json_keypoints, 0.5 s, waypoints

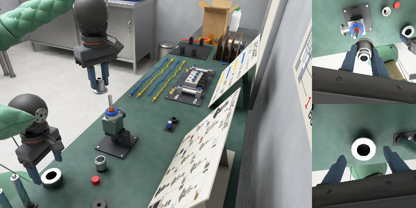R 551 -239 841, 0 0 -100, -28 -96 0, 79. L 684 -68 1042, -1 0 -100, -71 -71 1, 30. Camera 871 -671 1378, -1 83 -56, 100 4 3
{"right": {"points": [550.9, -238.9, 961.4, 564.7, -191.7, 841.4, 537.4, -286.4, 841.5]}, "left": {"points": [684.7, -67.8, 1162.4, 666.2, -85.5, 1042.5, 701.5, -50.2, 1042.3]}}

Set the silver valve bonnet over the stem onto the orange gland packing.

{"right": {"points": [550.8, -239.8, 952.9, 564.7, -192.4, 832.9, 537.4, -287.1, 832.8]}, "left": {"points": [709.4, -57.8, 1154.8, 702.2, -64.7, 1034.8, 716.3, -50.5, 1034.8]}}
